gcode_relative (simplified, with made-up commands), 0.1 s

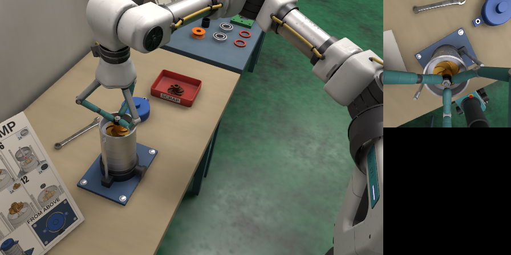R 601 -110 950, 0 0 -100, -89 -45 0, 18, tips 0 -15 167, 13 8 167, -14 8 167. Base. Camera 328 430 1573, 12 -69 -71, -95 -29 12

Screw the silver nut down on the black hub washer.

G91 G1 X0.0 Y0.0 Z0.0 A0.0 B0.0 C0.0 S10.1
M100 (thumb) 0.0 2.0 0.0
M100 (index) -1.8 -0.9 0.0
M100 (middle) 1.6 -0.8 0.0
